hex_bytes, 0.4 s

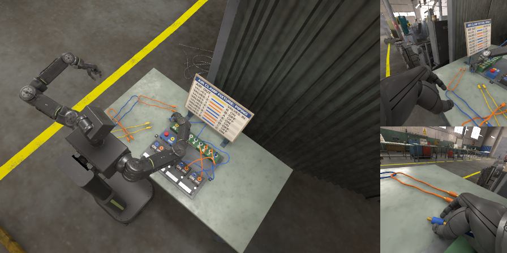R 22 1650 821, -54 84 6, 14 1 99, 11, tips 18 23 104, 13 55 106, 6 37 57, -8 33 51, -18 33 46. L -465 1336 936, 34 82 -46, -80 0 -60, 14, tips 12 -21 104, 13 -58 105, 5 -36 62, -9 -34 55, -18 -33 50. Base. Camera 1652, 9 90 42, 100 -10 0

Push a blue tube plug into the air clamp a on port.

8027FE7F6800800800EBB7E284C80C8017A58008007F484C80180C8407F880283C800800800800800800D47800800800800800800800800800800800800800800800800800800
